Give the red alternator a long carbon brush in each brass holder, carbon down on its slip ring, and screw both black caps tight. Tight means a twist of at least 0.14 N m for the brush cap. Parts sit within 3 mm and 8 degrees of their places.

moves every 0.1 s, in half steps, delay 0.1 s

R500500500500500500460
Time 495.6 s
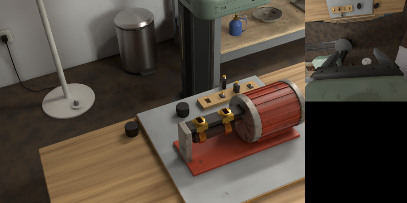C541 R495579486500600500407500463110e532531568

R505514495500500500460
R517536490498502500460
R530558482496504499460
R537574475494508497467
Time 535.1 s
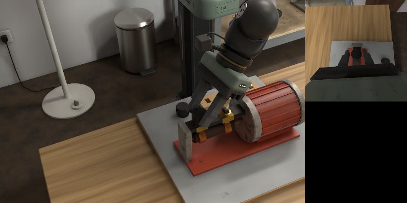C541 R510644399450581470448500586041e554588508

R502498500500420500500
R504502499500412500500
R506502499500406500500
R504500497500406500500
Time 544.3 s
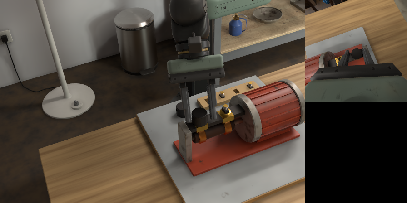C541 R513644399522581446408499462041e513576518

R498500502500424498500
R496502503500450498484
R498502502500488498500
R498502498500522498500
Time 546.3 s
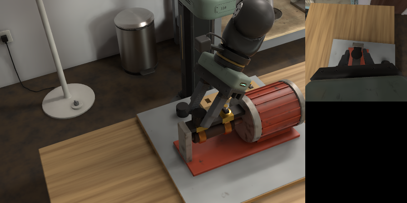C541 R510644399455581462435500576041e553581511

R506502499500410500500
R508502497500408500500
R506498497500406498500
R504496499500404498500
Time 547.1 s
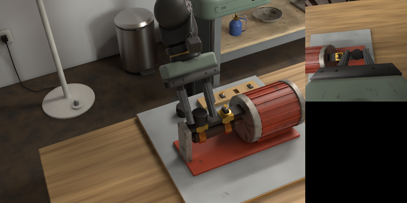C541 R513644399534581452419499441041e509585515

R499502504500466498484
R498502502500500498500
R498500498500534498500
R495500497502566500500
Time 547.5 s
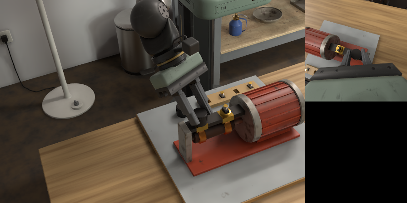C541 R513644399538581455424499435031e508586515

R494502497502582500500
R494502499500590498500
R494504501502594498500
R494504501502594498500
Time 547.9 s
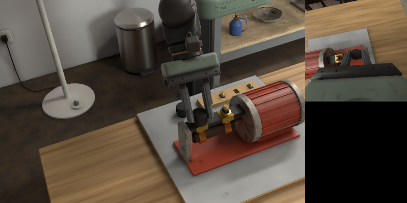C541 R512644399504581441400500492031e526569518

R494504503502594498500
R494504503502594498500
R494502503500596498500
R496500503500594498500
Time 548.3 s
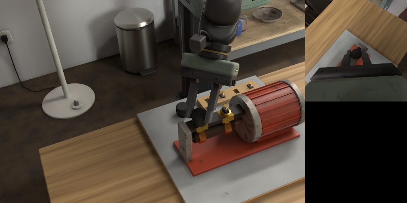C541 R511644399465581453420500560031e552579512

R498500502500574500500
R500500502498548502500
R502500500498524502500
R502500500498508500500
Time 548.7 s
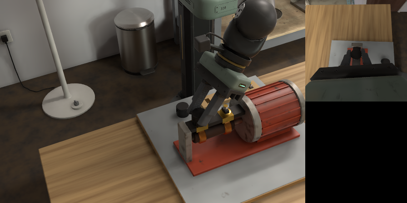C541 R510644400447581475458500591031e551597505

hold
hold
R504500497498486500510
R503500495500468500500
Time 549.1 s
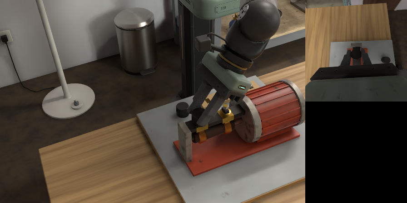C541 R510644400447581475457500590031e552594505

R503500495500444500500
R502502498500424500500
R504500501500414498500
R506502499500408498500
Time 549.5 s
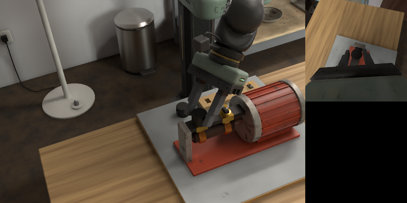C541 R511645399464581454420500561041e548574513

R506500499500406500500
R508498497500406500500
R506498497500406498500
R504496499500402498500
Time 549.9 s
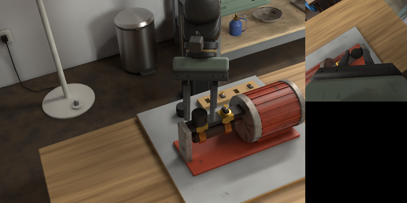C541 R513645399502581442400499495041e521571518

R502494500500402498500
R500498502500418498500
R497502505500440498484
R496500503500476498500
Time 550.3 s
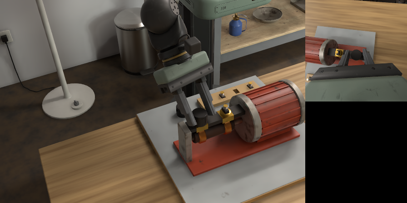C541 R513644399538581455424499435036e509592513

R496502499500512498500
R496502499500546498500
R495504497500572500500
R494504499502586500500
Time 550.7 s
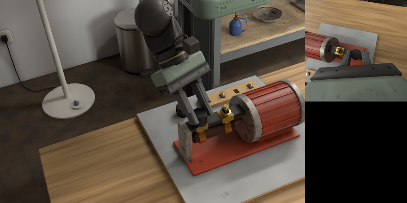C541 R513644399530581449415499448031e511579518

R494506501502590500500
R492506503502594498500
R492506503502596498500
R495506505502596498500
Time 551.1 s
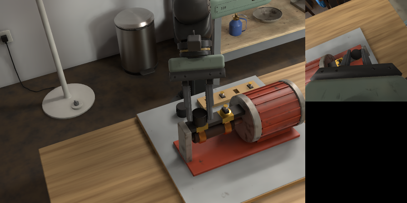C541 R512644399491580441401499515031e536569517

R495506505501596496500
R495504505501598496500
R497502505500590498500
R500502502498568500500
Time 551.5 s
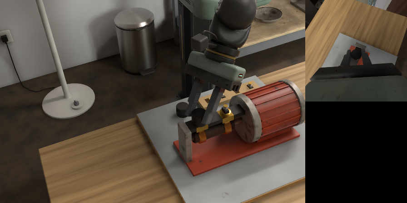C541 R510644400452581466442500581031e554587508

R502502502498536500510
R504502499498498500500
R501502496498466500500
R502498498498436500500
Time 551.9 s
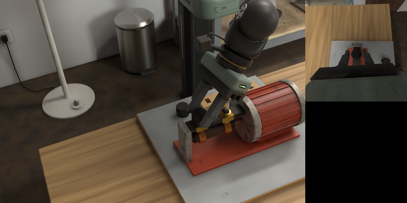C541 R511644399450581470448500586041e554589507

R502500498500418500500
R504502499500412500500
R504502497500408498500
R506500499500406498500
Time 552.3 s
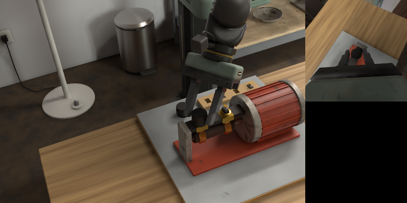C541 R511645399476581447408500540041e540570516

R506496499500406500500
R506496499500404500500
R504496497500402498500
R498498500499406496500
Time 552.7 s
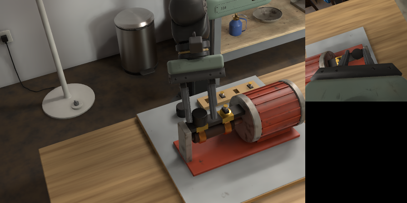C541 R513644399517581444405499469041e513577518

R496500503499426496500
R497502505500454498484
R498502502500490500500
R498502498500524500500
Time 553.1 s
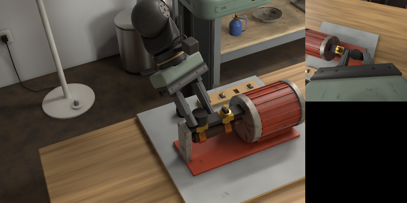C541 R513644399541581458429499430031e508591513

R495502497502554498500
R495504497502576500500
R494504499502588500494
R494506501502594500500
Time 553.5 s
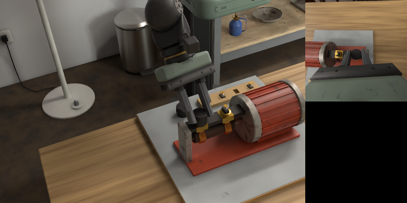C541 R513644399518581444405500468031e517573519

R494506501502596498500
R494506503502596498500
R494504503500588498500
R498504502500572500500
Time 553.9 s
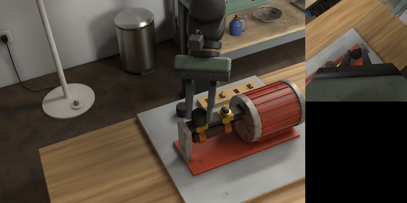C541 R511644399478581445407500538031e545572515

R498502500500560500500
R498502502500552498500
R500502502500546498500
R500502502502538498500
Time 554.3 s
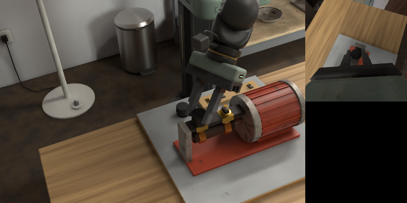C541 R510644399457580459432500573031e554582510

R502502502500528498500
hold
hold
hold
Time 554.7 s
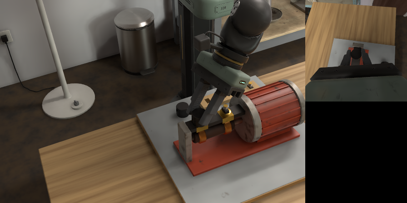C541 R510644400452581466443501582031e554587508

R504502499500502500517
hold
hold
hold
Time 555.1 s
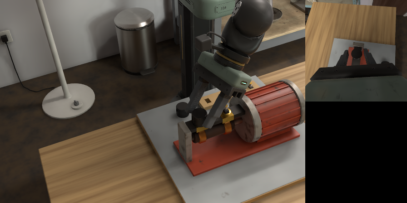C541 R511644400451581466444501583048e555587508

hold
hold
R500474500
R498448502502496500500
R498444512503480495500
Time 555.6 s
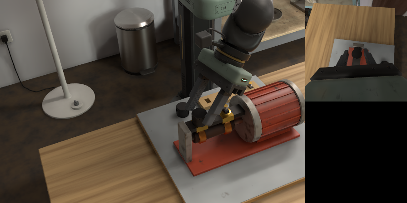C541 R511639400452581466443500582048e554585509

R493462525505462493500
R488490548507448493500
R485522567509442493500
R485540581509442493500
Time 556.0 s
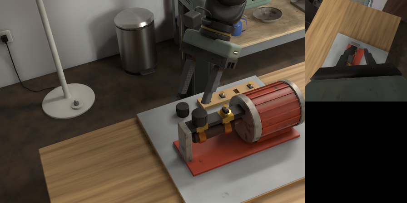C541 R508636409470585456418500557048e548564520

R483548583509442495500
R486550573512442496500
R490552560512440498500
R493560553512444498500
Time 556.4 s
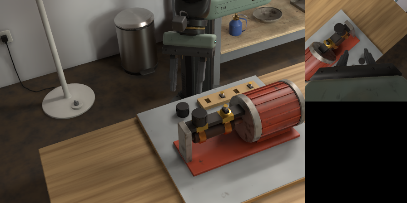C541 R506647425492589455401499515048e530554530

R492566547512450498500
R492564533508466499500
R493552521504486499500
R498528512502496500500
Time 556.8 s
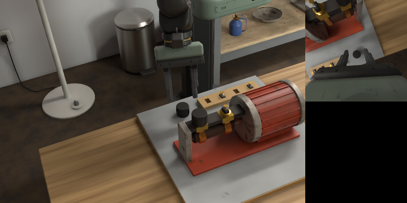C541 R504660433504591459401500490048e519557531

R501508504
hold
hold
R500518500
R500538500
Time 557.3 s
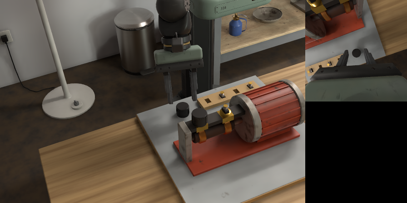C541 R504661434504591459401500489048e518557530

R500544500
R500536500
R500522500
hold
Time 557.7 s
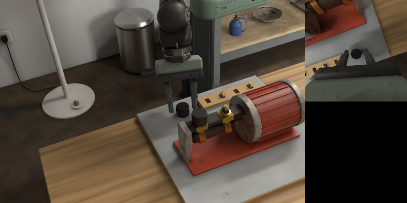C541 R504670434504591460401500489048e517561527

hold
R498500500500500500477
hold
R500500500
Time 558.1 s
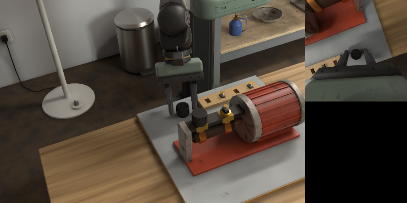C541 R504670434504591460401500489031e516561527

hold
hold
R500498500500500500494
hold
R500500500
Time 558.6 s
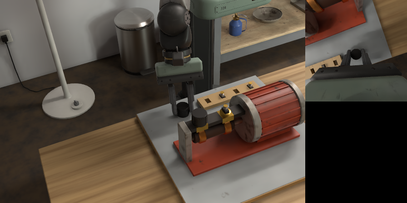C541 R504670434504591460401500489031e516561528

hold
R500496500
R503472495500498500500
R507446491500494500500
R518422481500482500500
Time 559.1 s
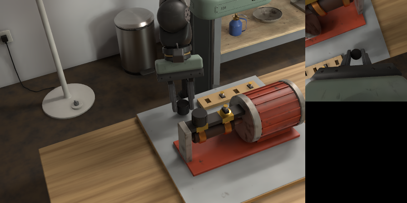C541 R505664433505591460401500487031e517559529

R528412468500466500500
R538412456500456500500
R545420447500450498500
R552432436500450500500
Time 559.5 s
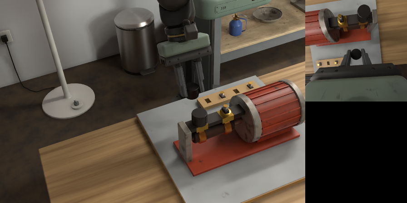C541 R513645424518591463410500457031e516560529

R555444430500456500500
R555456432500464498500
R550464437498470500500
R538482452498476500500
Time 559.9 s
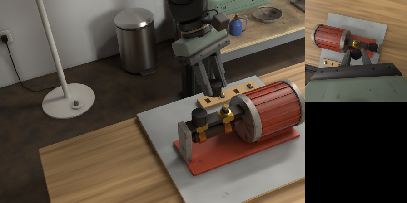C541 R524634409527591470426500433031e519576516

R524508472500484500500
R509518489
R503514495
R502508498
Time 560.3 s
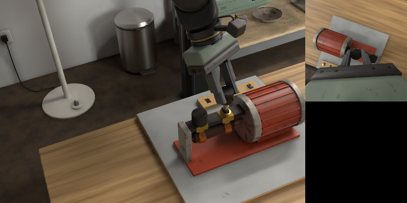C541 R527636405529591472431500428031e521584512

R500506498
R500504500
hold
hold
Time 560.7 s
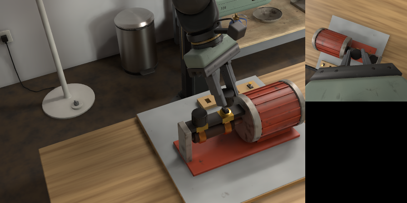C541 R527637405529591472431500428031e521584512

R500502500
R500510502
R501522504
R498526502
R498524500
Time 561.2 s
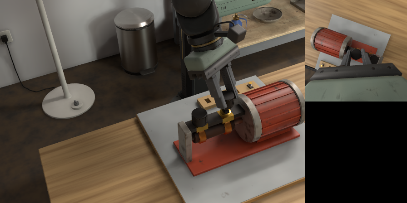C541 R527640406529591472431500428031e520583512

R500518500
R500512500
R500506500
R500502500500498500500
